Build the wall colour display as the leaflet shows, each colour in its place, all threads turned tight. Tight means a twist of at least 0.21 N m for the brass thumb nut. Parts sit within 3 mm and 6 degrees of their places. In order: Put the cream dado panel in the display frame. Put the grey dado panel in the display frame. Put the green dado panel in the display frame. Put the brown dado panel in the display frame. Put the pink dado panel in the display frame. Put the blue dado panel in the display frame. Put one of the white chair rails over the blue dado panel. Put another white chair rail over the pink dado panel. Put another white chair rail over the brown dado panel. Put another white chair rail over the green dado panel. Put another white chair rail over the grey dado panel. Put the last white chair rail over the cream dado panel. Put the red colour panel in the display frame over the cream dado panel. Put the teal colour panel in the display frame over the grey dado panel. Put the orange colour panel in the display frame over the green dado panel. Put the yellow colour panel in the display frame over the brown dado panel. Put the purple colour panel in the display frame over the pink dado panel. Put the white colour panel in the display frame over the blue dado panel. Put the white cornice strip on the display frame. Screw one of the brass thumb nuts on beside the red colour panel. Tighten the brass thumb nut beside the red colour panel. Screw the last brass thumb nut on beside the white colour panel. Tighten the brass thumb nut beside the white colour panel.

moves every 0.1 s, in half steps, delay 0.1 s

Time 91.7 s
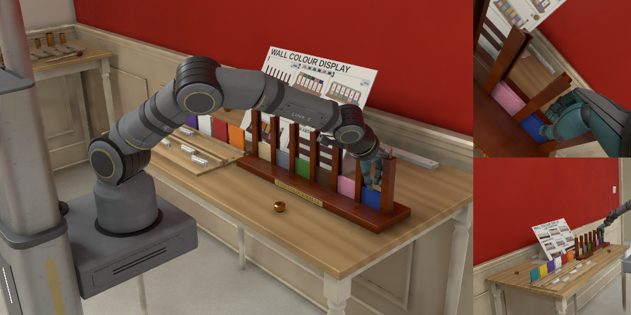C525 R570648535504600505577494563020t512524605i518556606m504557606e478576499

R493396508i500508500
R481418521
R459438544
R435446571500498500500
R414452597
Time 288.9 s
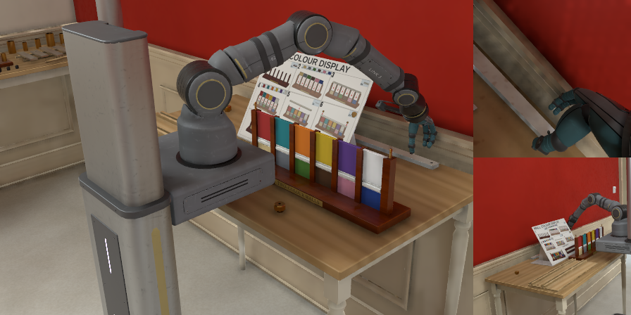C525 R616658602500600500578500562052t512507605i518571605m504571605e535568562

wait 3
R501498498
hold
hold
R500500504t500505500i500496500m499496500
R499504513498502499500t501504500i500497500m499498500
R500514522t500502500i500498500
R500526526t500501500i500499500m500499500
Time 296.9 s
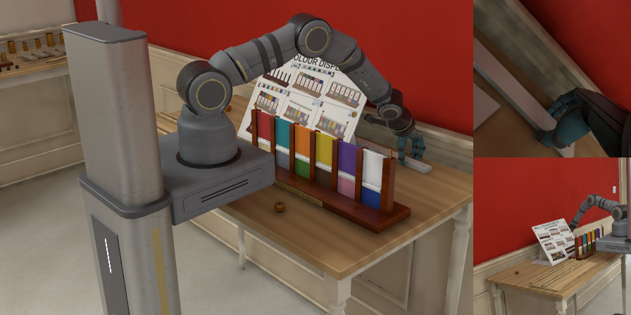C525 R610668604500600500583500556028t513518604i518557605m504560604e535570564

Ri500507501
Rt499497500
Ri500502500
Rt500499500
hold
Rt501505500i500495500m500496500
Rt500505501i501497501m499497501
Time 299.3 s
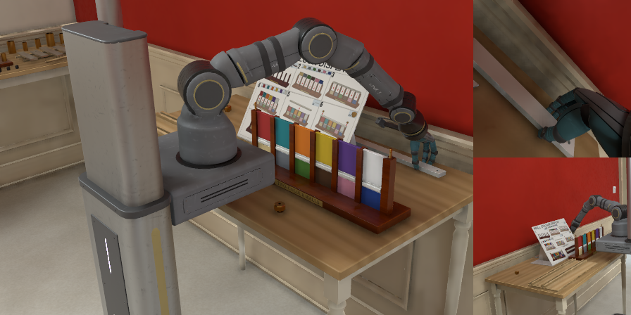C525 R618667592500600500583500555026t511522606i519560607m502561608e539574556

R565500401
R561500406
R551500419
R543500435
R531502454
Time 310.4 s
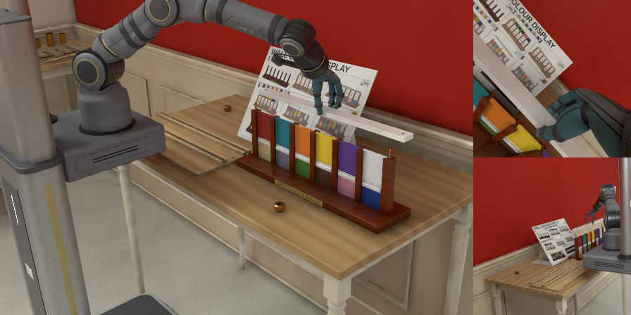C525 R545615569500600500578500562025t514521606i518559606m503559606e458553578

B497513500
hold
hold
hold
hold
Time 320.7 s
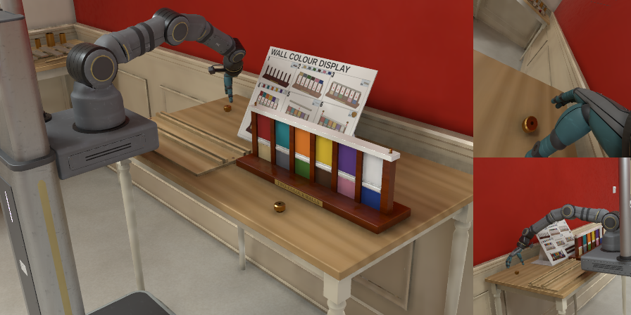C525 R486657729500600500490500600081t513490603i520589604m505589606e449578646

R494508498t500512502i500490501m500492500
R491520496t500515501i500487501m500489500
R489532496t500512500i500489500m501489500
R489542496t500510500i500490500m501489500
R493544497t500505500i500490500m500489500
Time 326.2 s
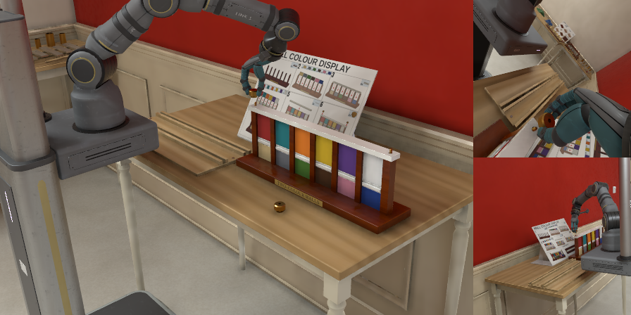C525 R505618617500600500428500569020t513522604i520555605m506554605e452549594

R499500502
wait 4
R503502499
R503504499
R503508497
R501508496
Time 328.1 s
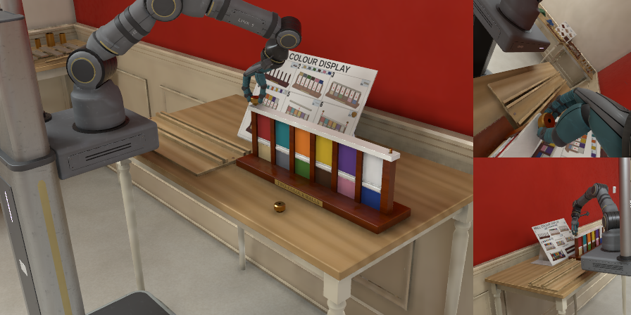C525 R506623616500600500427500568020t513521604i520554605m506554605e454551593

R500498500
R499498502
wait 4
R499500502500520500500
R499500502501542498500t501513497i499493498
R499500502501578498500
R501500503500604500500
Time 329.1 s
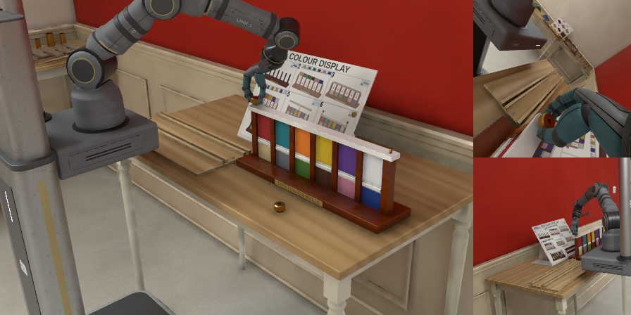C525 R506623616500600500438500578020t513521604i520554605m506553604e451547592

R501500503500622500500
R504500501500628500500m499497499
R502500501502632501500
R502500501502632501500
R502500501500632500500
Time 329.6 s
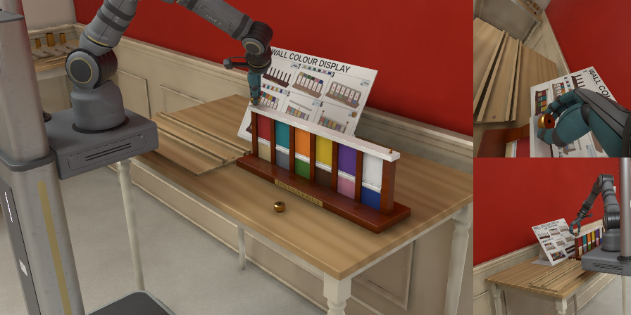C525 R506623616500600500515500599020t512520604i520553605m505553604e438537592

R502500501500628500500
R502500501500612500500
R502500501500596500500
R503502499498582499500t504514497
R502502501498572499500
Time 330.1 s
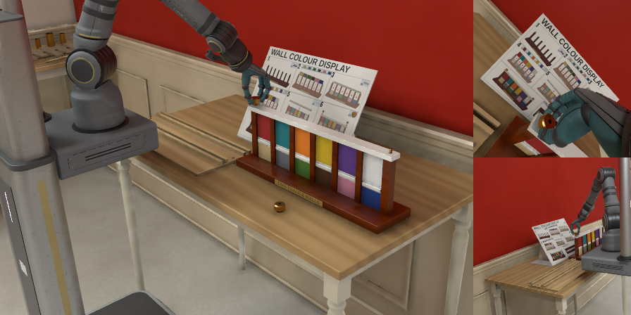C525 R506623616499600500590501544020t511521604i520554605m505554604e422528600

R502500501499562497500
R502500501501554498500
R502502501501550498500
R504502501500550500500e494504554
R504502501497558501500
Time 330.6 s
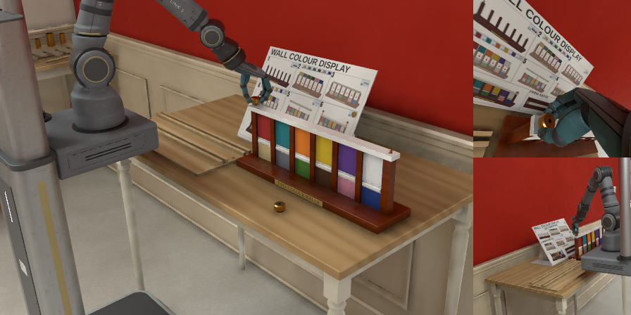C525 R506623616500600501600500501020t512522604i520554605m505554605e419528609

R504500501497572501500e496514576
R504500500496586499500
R503500499496602499500
R503498499496616499500
R503500499498626499500
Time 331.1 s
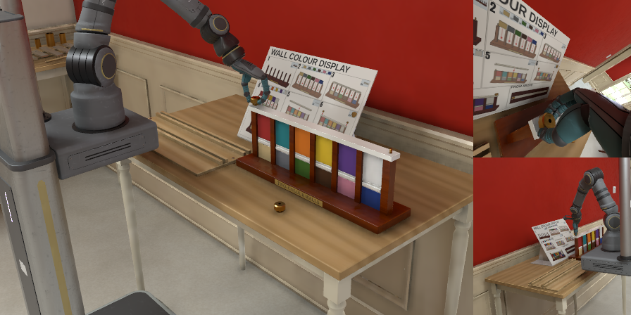C525 R506623615500600501587501451020t512522604i520554605m505554604e418531623

R503500499498630499500
R500500500497632501500t504513497
R500500500499632502500
R500500500499632502500
R500500500499630502500
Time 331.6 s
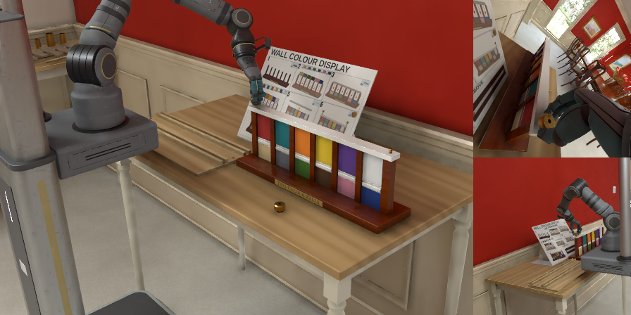C525 R506623615501600501509500400020t513521604i520554605m505554604e428545641

R500502500499630502500
R500502500501630503500
R499502502501630503500
R499500502501630503500
R499500502501630503500
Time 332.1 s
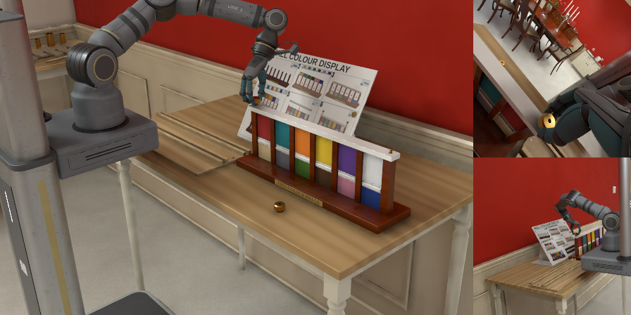C525 R506623616502600500422501437020t513521604i520554605m505554604e447560638

R500500500501630503500e545526451
R500500500501600503500e528522472
R500500500502558501500
hold
R500500500502504501500
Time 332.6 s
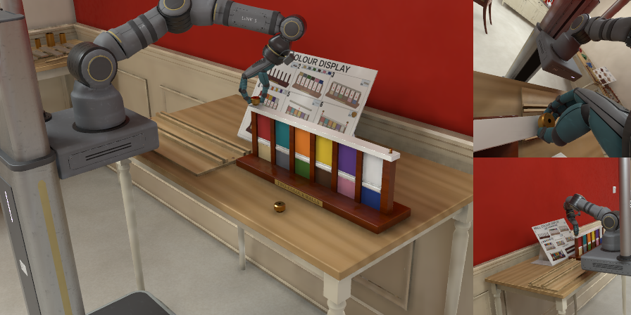C525 R506623616501600499401501514020t513521605i520554605m505554604e456566630

hold
Ri498492498
Rt503512497m500498500
R498500499500498500500t501506499i499497499m500499500
R498500499500496500500t500499500i501500500m500500499
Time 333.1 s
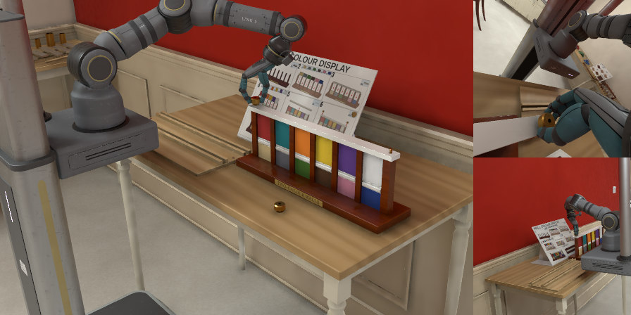C525 R506623616501600500401501516020t514521605i520555605m505554605e456566630

R500500500500492500500t500499500i501501500m500501500
R500502500500490500500t500499500i500502500m500502500
R500502500500458500500t500498500i500503500m500503500
R500500500500416500500t500496500i500504500m500504500
R502500501500380500500t500494500i500507500m500507501
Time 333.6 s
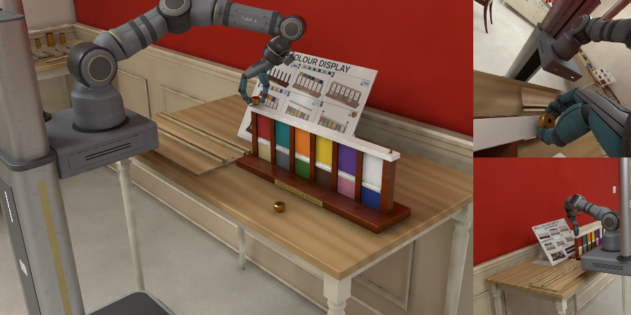C525 R506624616501600500400501507024t513519605i520557605m505556605e456566631

R504498501498364499500t500496500m500506501
R503498499498358499500t500498500e424466567
R503496499498358499500m500502500
R501496498497358501500
R500496500497358501500
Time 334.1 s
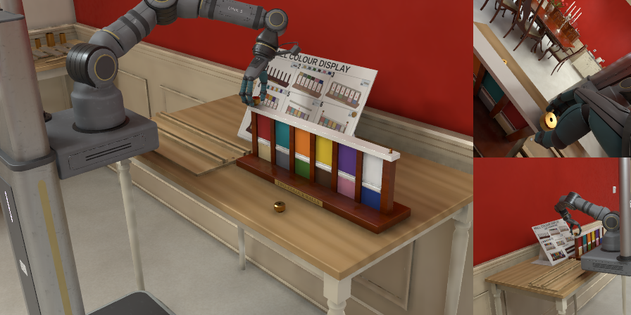C525 R506624616501600501438501422036t513514605i520563605m505562605e444561643

R500498500496356499500m501501500
R500498500498356499500
R498500499498358499500
R498500499498358499500
R498502499500358500500
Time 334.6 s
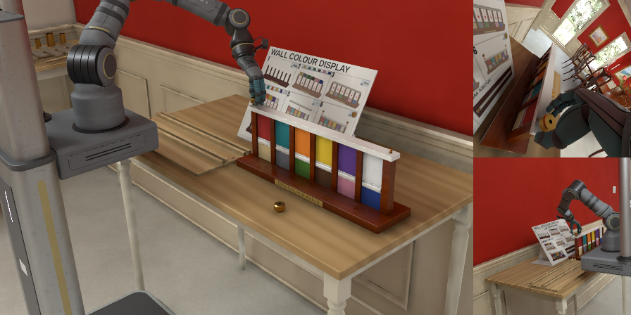C525 R506623616500600500539500408037t513514605i520564605m506564605e423544642

R499504502502360501500
R500502500503384499500
R502498501501416496500
R500496500501444498500
R500498500501456498500
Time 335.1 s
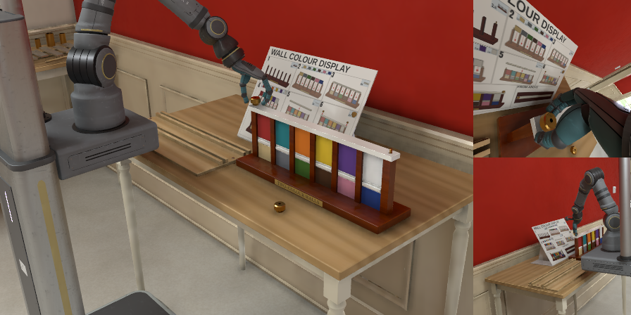C525 R506624616500600500598500480037t513514605i520564605m506564605e418529615

R500498500502460501500
R503498499502460501500
R500498500500460500500
R500498500500458500500
R500498500500454500500
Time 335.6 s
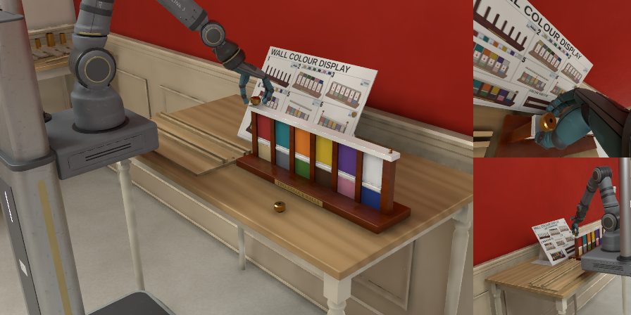C525 R506624616500600500600500508037t513514605i520564605m506564605e419528606

R502498501500450500500
R504498501501448498500
R504498501503448499500
R504498501503442499500
R502498501500416500500
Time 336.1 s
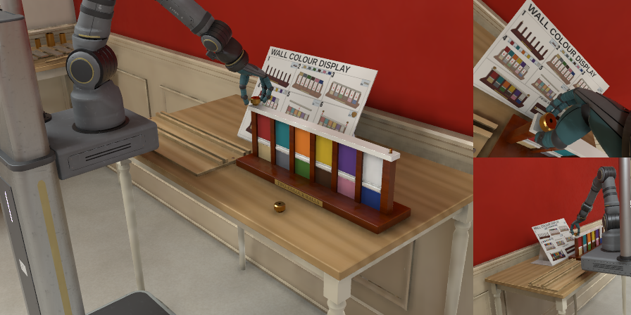C525 R506623616500600500589500546037t513514605i520564605m506564605e423529597

R502500501500386500500
R503500499500366500500
R501502498500360500500t499501500
R499502497500358500500
R499502497500358500500
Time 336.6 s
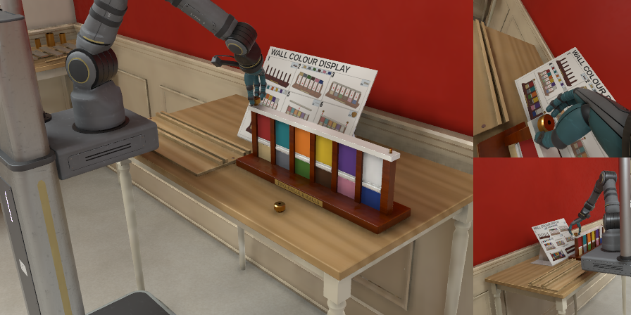C525 R506623616501600500531500595037t513514605i520564605m506564605e435535590

R501502498499360502500
R501502498497360501500
R500502500497360501500
R500502500498370499500
R500502500497410501500
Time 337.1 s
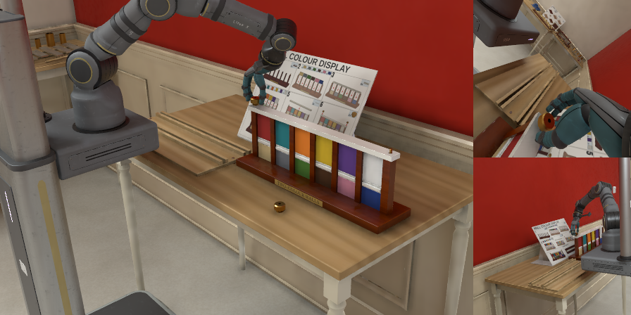C525 R506623616501600501432500573036t512515605i520564605m506564605e453551589

hold
R500500500
R500500500498498499500
hold
hold
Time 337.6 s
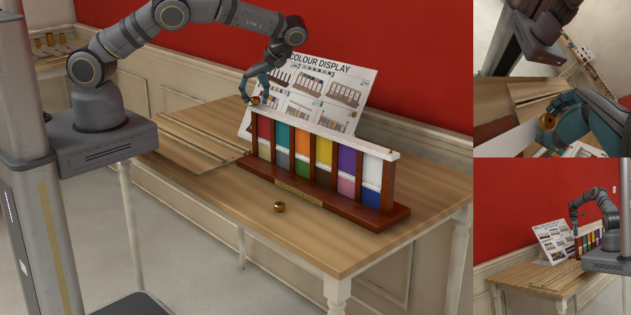C525 R506623616500600500409500541036t512515605i520564605m506564605e458556593

R501498498498502499500t500504500i500496500m500496500
R503498499498506499500t500506500i500494500m500495500
R503498499498508499500m500495500
R502500501500512500500t500505500i500494500m500495500
R500500500500520500500t500505500i500494500m500495500
R500500500500534500500t500505500i499499500m500495500
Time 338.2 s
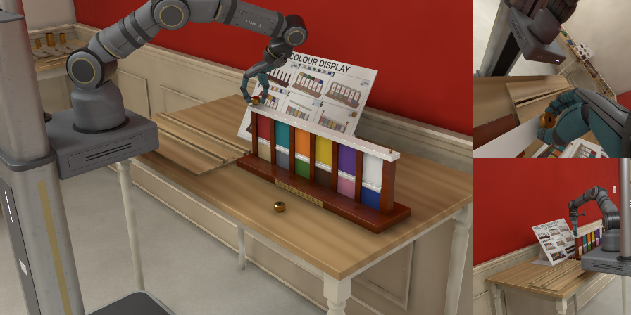C525 R506623616500600500411501546024t512521605i521557606m506558606e457555593

R500500500500566500500t500502499i499498499m499499499
R502500501500596500500t501507498i499496498m499497498
R502500501503618499500t502511496i499493498m499495497
R502498501503628499500t502512497m500494498
R502498501503630499500i499493499
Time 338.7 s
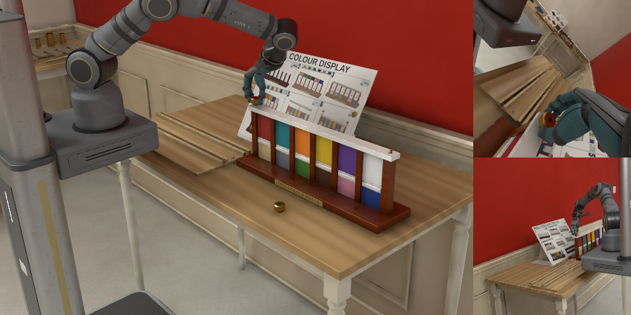C525 R506624616500600499445501584021t513522604i520556605m505557605e451549588

R502498501500630500500
R502498501500628500500t500512497
R502498501500628500500
R502498501501628498500
R502500501501624498500
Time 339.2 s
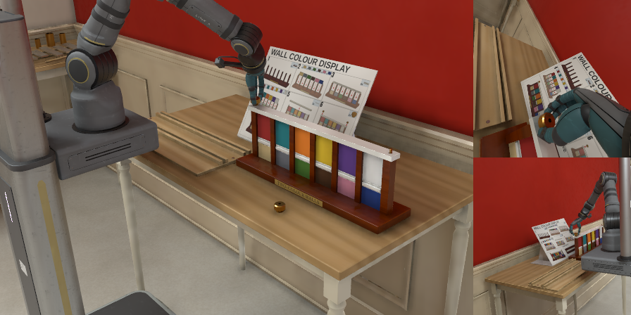C525 R506623616500600500548500588021t512522604i521555605m505555605e430532592

R503500499501606498500
R503500499500586500500
R503500499500572500500
R503500499498564499500
R502500501498558499500t503513497
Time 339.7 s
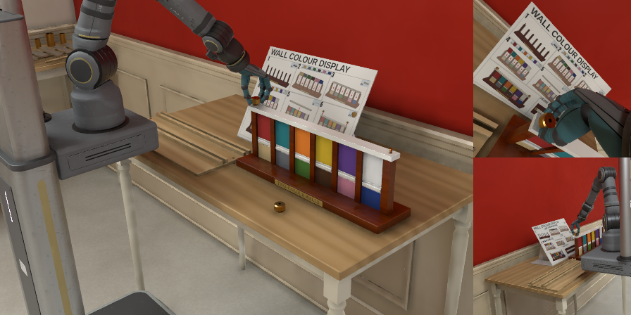C525 R506624616500600500592500538021t511522604i521555605m505556605e422528599

R502500501500554500500
R502500501502550501500
R502500501500548500500e493500545
R504500501500548500500
R504500500498566499500
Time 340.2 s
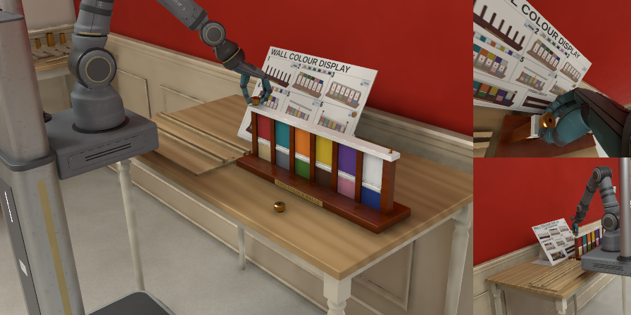C525 R506624616500600500600500499020t512522604i521555606m505556605e419528608

R504500500498590499500
R504498500498612499500
R504498500499624497500e522540597
R504498500499630497500
R503500499498632499500
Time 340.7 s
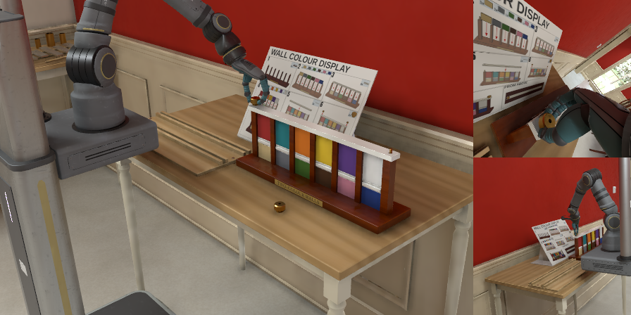C525 R506623616500600501578500438021t511522605i520554605m505555605e420532624

R502500501499632502500
R502502501501630503500
R502502501502630501500t505514496i499497499m500497499
R502502501502630501500
R500502500502630501500
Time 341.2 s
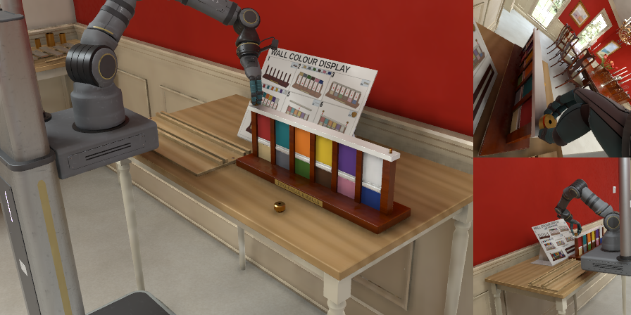C525 R507623615502600499492500400020t511522605i520554605m505556605e433546639

R500502500503630503500
R500502500503630503500t504511497i499495498m500494498
R500504500506630502500
R500502500504620501500
R502502501504604501500
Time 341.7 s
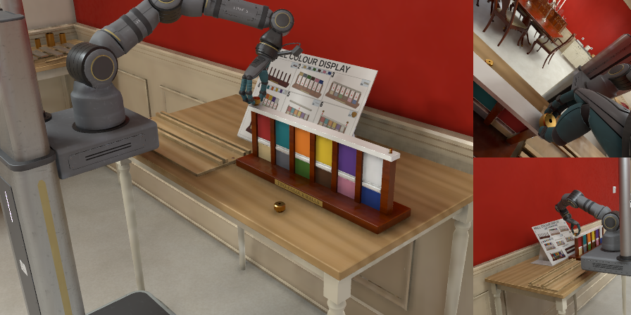C525 R506623616502600498413500451020t513524604i520555605m506557605e451561634

R502502501504588501500
R500502500506574502500e516526491
R500502500506550500500t501510498i499493499
hold
Re500510504
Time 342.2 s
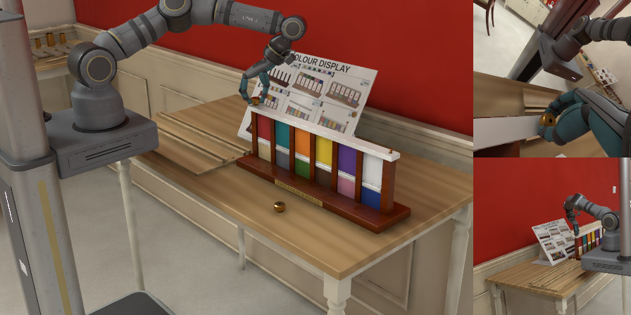C525 R506623616501600499401501515020t514524604i520556605m506557605e457566629

hold
hold
hold
R502502501500498500500t500508498i499496499m500496499
R502502501500494500500t500502500i500499500m500499500
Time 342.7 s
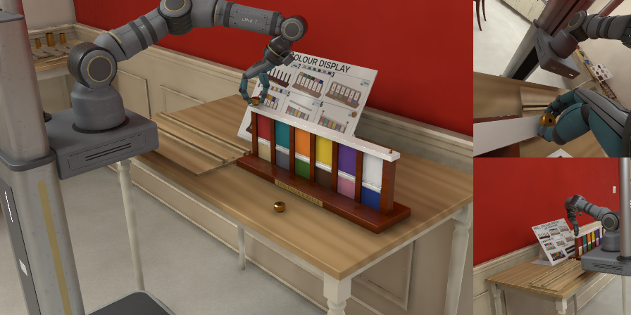C525 R506623615501600500401501516020t513523604i520555606m506557605e457567630

R502502501499492502500t500499500i500501500m500501500
R502502501499482502500t500498500i500501500m500501500
R502502501500446500500t500498500i500502500m500502500
R502500501500404500500t500497500i500502500m500503500
R499498502500372500500t500494500i500507500m500506500
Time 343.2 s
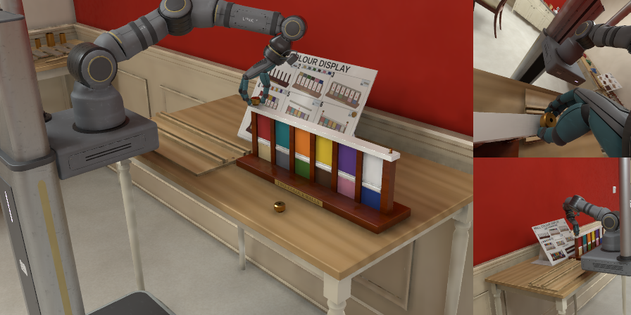C525 R507624616501600500401501487025t513521605i521558606m506560606e455567633

R500498500499362502500t500494500
R500498500499358502500m500503500
R500498500497358501500i499501500
R500498500498358499500
R498498499498358499500
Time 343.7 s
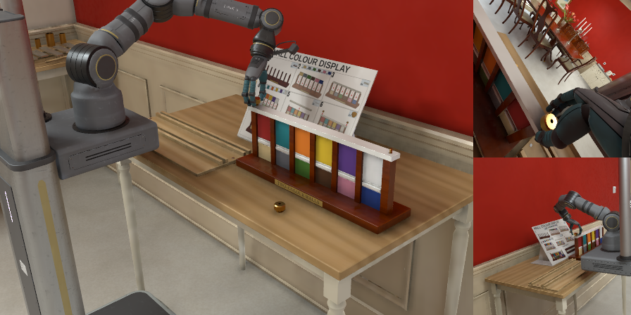C525 R507624616501600500452501412036t513515605i520564606m506564606e443560643

R498498499497358501500
R498500499497358501500
R500500500498358499500
R500502500500358500500
R499502502500358500500
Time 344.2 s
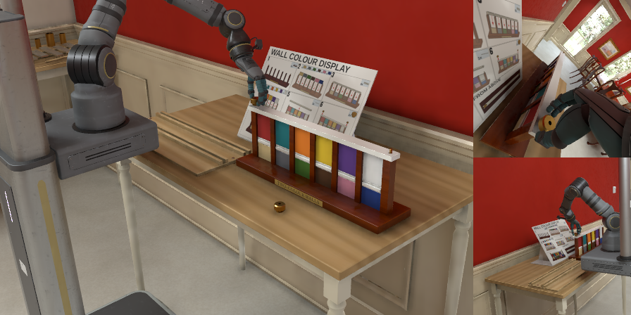C525 R507623615500600500553500415036t513515605i520564606m506564606e422543641

R497504501500364500500
R499502502500392500500
R500498500501424498500
R500498500501448498500
R500498500503458499500
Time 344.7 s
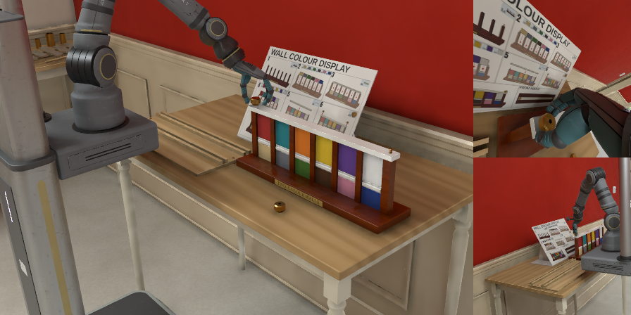C525 R506624616500600499599500486036t513515605i520564606m506564606e418529615

R500498500502462501500
R503498499502462501500
R500498500500462500500
R500498500500458500500
R500498500500454500500
